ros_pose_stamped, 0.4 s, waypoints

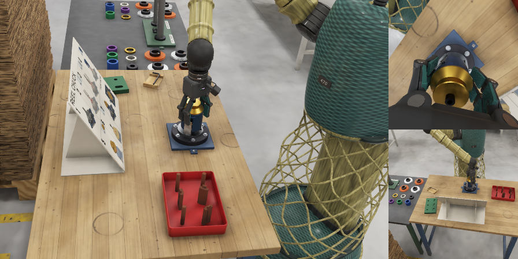R 642 -133 103, -2 0 -100, 99 16 -2, 72. Camera 1306 867 906, -45 -67 -58, -86 50 10
pose: {position: {x: 0.6419, y: -0.1335, z: 0.1034}, orientation: {x: -0.646, y: -0.763, z: 0.009, w: 0.007}}
gripper: {position: 0.0725}

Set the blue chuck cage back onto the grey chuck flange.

pose: {position: {x: 0.6412, y: -0.1332, z: 0.0902}, orientation: {x: -0.647, y: -0.763, z: -0.003, w: 0.002}}
gripper: {position: 0.0897}
